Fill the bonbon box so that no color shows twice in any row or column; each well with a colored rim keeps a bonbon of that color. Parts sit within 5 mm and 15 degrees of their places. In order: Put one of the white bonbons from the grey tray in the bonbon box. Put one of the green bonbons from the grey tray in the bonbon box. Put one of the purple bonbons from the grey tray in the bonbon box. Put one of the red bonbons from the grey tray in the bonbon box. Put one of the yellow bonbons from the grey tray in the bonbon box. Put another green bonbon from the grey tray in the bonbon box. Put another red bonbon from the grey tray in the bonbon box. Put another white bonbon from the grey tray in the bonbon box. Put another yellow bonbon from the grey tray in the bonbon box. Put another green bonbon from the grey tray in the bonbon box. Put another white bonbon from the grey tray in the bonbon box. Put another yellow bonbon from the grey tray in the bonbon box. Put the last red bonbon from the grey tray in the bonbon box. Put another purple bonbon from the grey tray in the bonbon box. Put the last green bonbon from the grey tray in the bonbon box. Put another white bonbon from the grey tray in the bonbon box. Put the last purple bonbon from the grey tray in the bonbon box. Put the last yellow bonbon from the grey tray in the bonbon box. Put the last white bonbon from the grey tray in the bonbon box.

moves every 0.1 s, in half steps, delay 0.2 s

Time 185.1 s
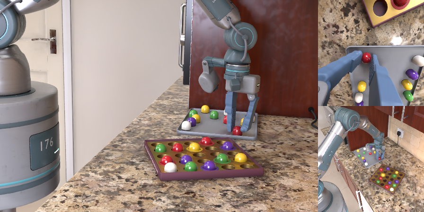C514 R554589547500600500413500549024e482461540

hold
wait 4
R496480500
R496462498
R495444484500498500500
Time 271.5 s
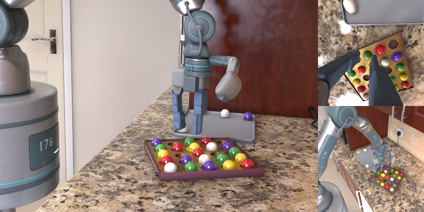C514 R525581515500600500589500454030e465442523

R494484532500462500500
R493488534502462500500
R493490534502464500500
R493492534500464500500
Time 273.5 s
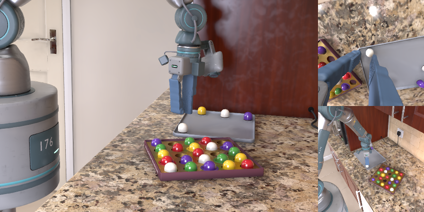C514 R521579551500600500561501579027e462440542

R496504500500500500500
hold
hold
hold
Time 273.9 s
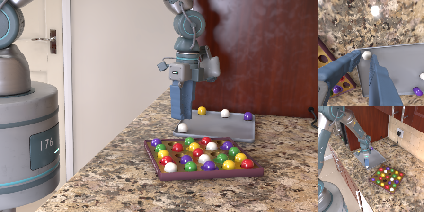C514 R521583552500600500556500583027e464441543

hold
R498498498
R498498496
hold
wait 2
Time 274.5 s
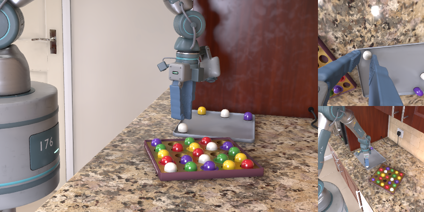C514 R521583552500600500556500583027e464442543

R500510500
R504522500
R502528500
R498524500
R496516498
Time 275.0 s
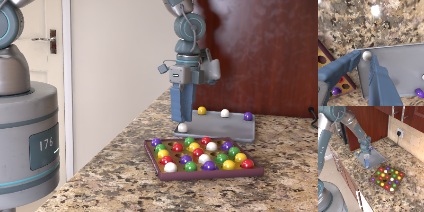C514 R521585552500600500556500583027e466443543

R496506496
R496502496
hold
hold
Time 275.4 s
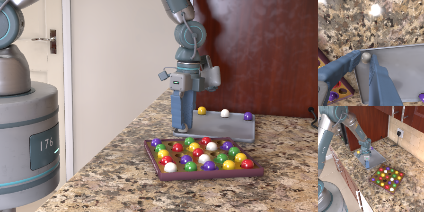C514 R521589552500600500556500583027e469446544

R498496500500500500497
hold
hold
hold
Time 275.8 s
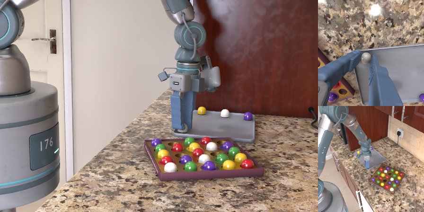C514 R521590552500600500556500583026e469446544

hold
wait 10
R498480498
R498462498500498500500
R496450494500490500500
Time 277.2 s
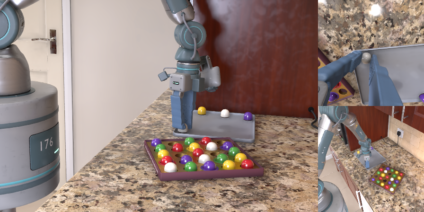C514 R521588552500600500556500583025e468445544

R495450488500480500500
R494460473502472500500
R493472463502466500500
R491480455500464500500
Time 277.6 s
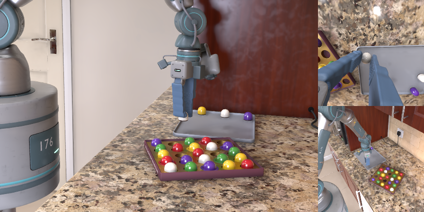C514 R521580550500600500548500588025e463441542

R492486453500464500500
R492490451500466500500
R492494451500466500500
R492496451500464500500
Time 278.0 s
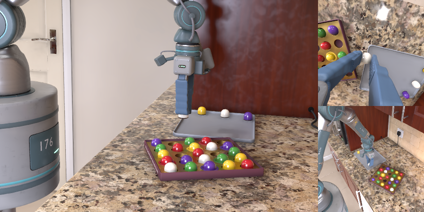C514 R520576541500600500523500597025e460438537

R492496451500464500500
R490496453500464500500
R490496453500464500500
R492496451500464500500
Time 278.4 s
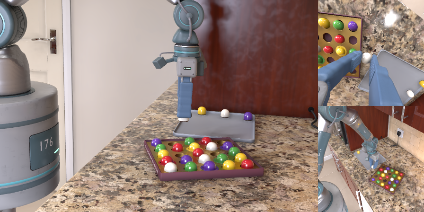C514 R518576531500600501497499600025e459437532

R492498451498464500500
R492498451498466500500
R492498453500466500500
R492498453500464500500
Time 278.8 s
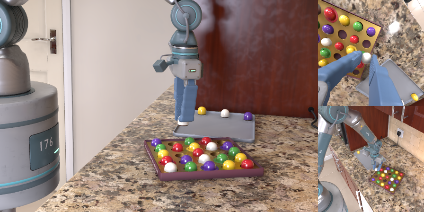C514 R517576520500600500470500595025e458436527

R492498453500464500500
R492500451500466500500
R492502451500466500500
R492504453500464500500
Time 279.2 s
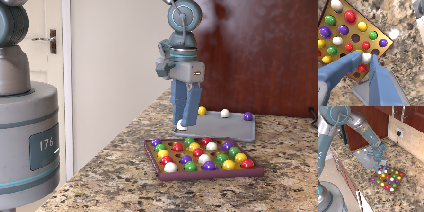C514 R515576509500600501444499583025e457436520

R491504455498464500500
R491510455498464500500
R493516459500466500500
R494522471500478500500
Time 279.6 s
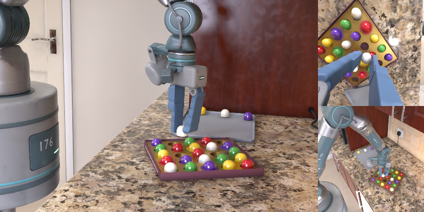C514 R514577500500600500426500567025e458437516

R497524486500490498500
R496516496
R496504500498500500500
R498498502498500500500
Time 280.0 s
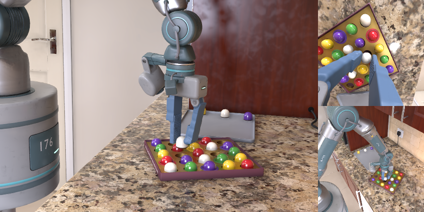C514 R513582495500600501417500556025e460440512

hold
hold
hold
R500504500
R500510500
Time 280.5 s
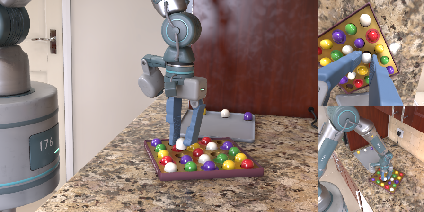C514 R513583495500600500417500556025e461440512

R500516500
R498516500
R498516502
R498512502
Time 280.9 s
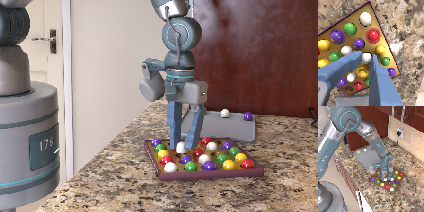C514 R513586495500600500417500556025e462442511

R498506502
R498504500500500500506
hold
hold
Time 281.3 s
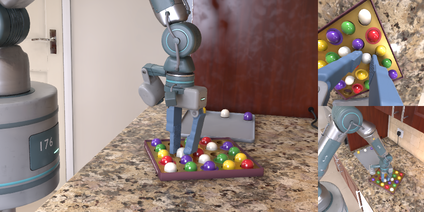C514 R513588495500600500417500556024e464443511

hold
hold
hold
hold
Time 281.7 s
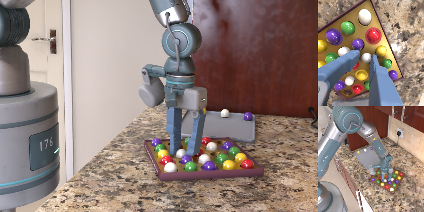C514 R513588495500600500417500556030e464443511

hold
R498498502
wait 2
R498498502
hold
R498494502
R498480500
R500464504
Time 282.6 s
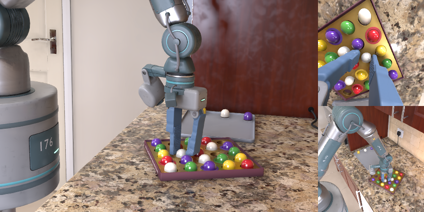C514 R513588495500600500417500556030e464443511

R508450521500496500500
R521444542500494500500
R537456565500492500500
R548474584500490500497
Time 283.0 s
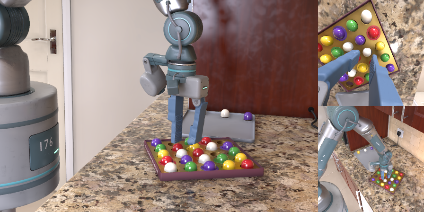C514 R515581498500600500416500555030e461440513

R553488594500490500500
R553494594500490500500
R551498594502490500500
R551498592502490498500
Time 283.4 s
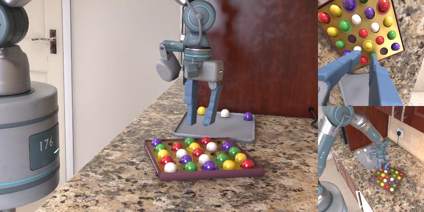C514 R525576516500600499413500549027e462439523

R551498592502490498500
R553498592502490498500
R551498594502490500500
R551498592500490500500
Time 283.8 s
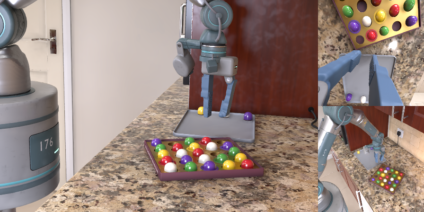C514 R537576536500600500409500542027e468444533

R551498592500490498500
R553498592502490498500
R553496592502492498500
R551498590502492498500
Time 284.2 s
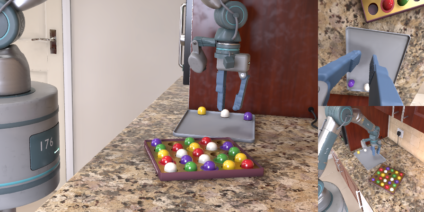C514 R549576556499600499407500536027e474451543

R549500590502490498500
R549504588502490498500
R544512578500492498500
R533520561500494498500
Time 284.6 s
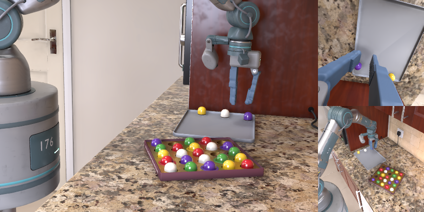C514 R560576575499600500404500529027e480462553

R519524536502496498500
R509524515
R502514504
hold
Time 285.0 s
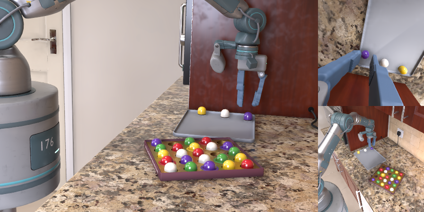C514 R567581587500600500403500525028e485473560

hold
R496496498
R496498498
R500506498
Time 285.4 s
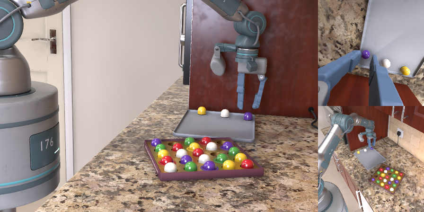C514 R568583587500600500403500525027e486475561

R504512500
R502518500
R498520500
R496518498
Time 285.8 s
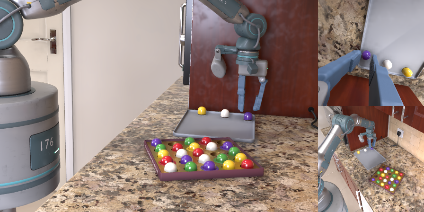C514 R568585587500600500403500525028e487477561

R498512498
R500506498
R500502498
R498500498
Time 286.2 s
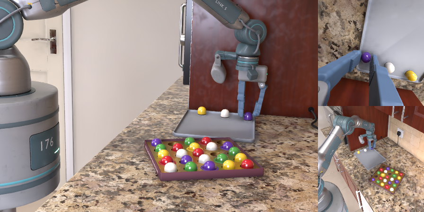C514 R568589587500600500403500525027e488479561

hold
R496498498500498500497
hold
R498496500500500500500
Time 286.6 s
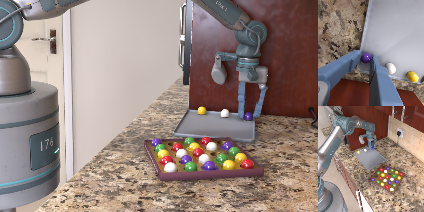C514 R569589587500600500403500525027e488480561

R498496500
hold
hold
hold
hold
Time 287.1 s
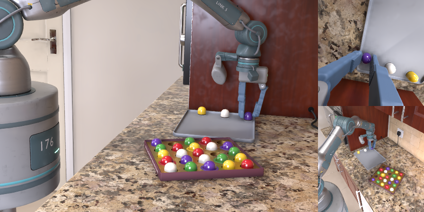C514 R569589587500600500403500525025e488480561

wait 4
R496496496
hold
hold
hold
R496478500
R496460496
